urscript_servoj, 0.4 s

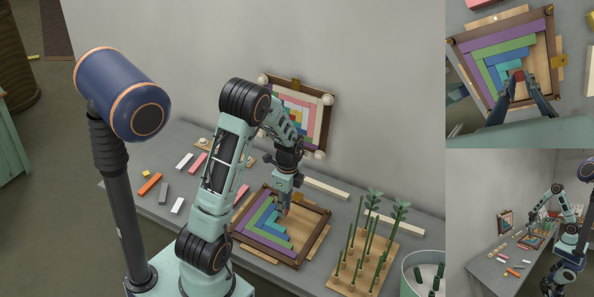R joints -8 24 -1 121 0 34 -93, 432 53 68, 0 0 -100, 98 19 0, 22. Torso joints 380. Base. Camera -426 -528 1205, 54 53 -65, 68 -73 -3
servoj([-0.1428, 0.4248, -0.0090, 2.1184, -0.0017, 0.5965, -1.6219])
rq_move(213)
set_torso([0.380])
set_base([0.000, 0.000, 0.0000])

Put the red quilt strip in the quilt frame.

servoj([-0.1350, 0.4374, -0.0024, 2.1158, 0.0060, 0.5929, -1.6296])
rq_move(230)
